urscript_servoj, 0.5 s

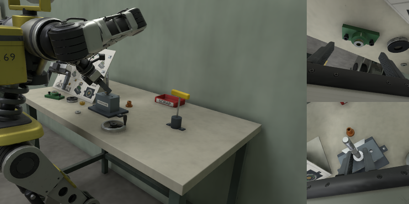R joints 105 -7 -115 118 -116 94 -35, 360 11 107, 65 -20 -73, -29 -96 0, 24. L joints 89 79 -106 109 107 -93 48, 277 351 66, -46 -17 -87, 34 -94 0, 110. Torso joints 364. Base. Camera -297 -838 388, 72 62 -30, 66 -74 6
servoj([1.8379, -0.1186, -2.0155, 2.0652, -2.0206, 1.6339, -0.6113]) # right
rq_move(198) # right
servoj([1.5522, 1.3759, -1.8563, 1.8982, 1.8600, -1.6242, 0.8422]) # left
rq_move(0) # left
set_torso([0.364])
set_base([0.000, 0.000, 0.0000])

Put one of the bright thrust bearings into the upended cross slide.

servoj([1.8245, -0.1265, -2.0343, 2.0587, -2.0374, 1.6272, -0.5997]) # right
rq_move(255) # right
servoj([1.5455, 1.3731, -1.8589, 1.8945, 1.8569, -1.6164, 0.8393]) # left
